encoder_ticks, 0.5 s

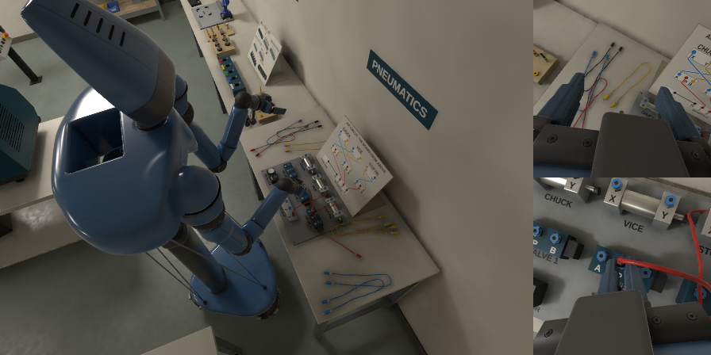R joints -34 3 91 -3 -60 5, 500 60 884, 50 28 -82, 50 -87 0, 12. L joints 20 5 140 0 -95 0, 504 371 1178, 72 26 -64, 34 -94 0, 94. Torso joints 776. Base. Camera 175 -661 2134, 12 56 -82, 93 -34 -10
1657,2082,3089,2014,1369,2110,12,2277,2104,3643,2048,968,2048,94,776,0,0,2048

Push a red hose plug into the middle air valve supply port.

1657,2088,3038,2013,1413,2113,0,2276,2106,3638,2047,970,2048,94,776,0,0,2048
